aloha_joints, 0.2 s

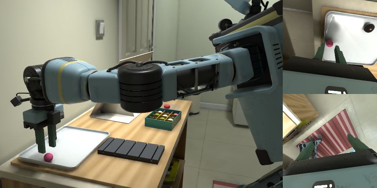R joints 148 83 -102 112 -81 104 -150, 402 -459 215, -1 -1 -100, 0 -100 1, 110. L joints 99 74 -72 70 85 -88 10, 483 625 66, 0 0 -100, 26 -96 -1, 32. Torso joints 387. Base. Camera -160 991 423, 60 -75 -27, -78 -63 2
[1.728, 1.300, -1.248, 1.218, 1.484, -1.537, 0.172, 0.30, 2.576, 1.455, -1.789, 1.958, -1.408, 1.822, -2.625, 1.00, 0.387, 0.000, 0.000, 0.000]

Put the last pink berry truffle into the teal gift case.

[1.712, 1.299, -1.251, 1.219, 1.484, -1.522, 0.175, 0.30, 2.576, 1.455, -1.789, 1.958, -1.408, 1.822, -2.625, 1.00, 0.387, 0.000, 0.000, 0.000]
